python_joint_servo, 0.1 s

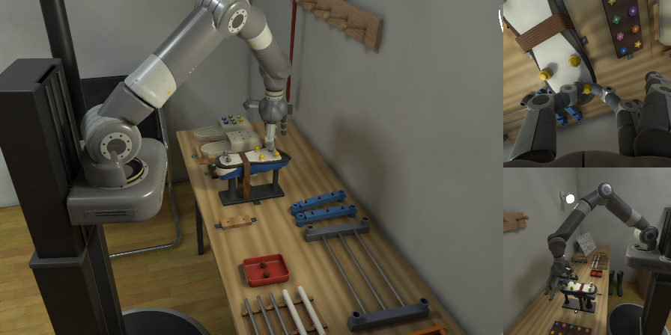R joints -21 44 29 94 -41 56 -28, 497 396 192, 0 0 -100, 27 96 0, 10, tips 0 -18 175, 30 107 171, 0 15 178, -30 101 174. Torso joints 826. Base. Camera 305 -910 937, 8 84 -54, 100 -8 2
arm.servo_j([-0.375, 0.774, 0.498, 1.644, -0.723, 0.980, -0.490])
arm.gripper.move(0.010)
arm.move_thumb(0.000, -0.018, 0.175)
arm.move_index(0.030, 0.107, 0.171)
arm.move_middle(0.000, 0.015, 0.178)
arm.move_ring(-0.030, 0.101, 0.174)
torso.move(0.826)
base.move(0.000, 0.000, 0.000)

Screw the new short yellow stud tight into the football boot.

arm.servo_j([-0.442, 0.750, 0.401, 1.645, -0.626, 0.956, -0.075])
arm.gripper.move(0.000)
arm.move_thumb(0.000, 0.007, 0.162)
arm.move_index(0.030, 0.103, 0.173)
arm.move_middle(0.000, -0.025, 0.154)
arm.move_ring(-0.030, 0.098, 0.175)
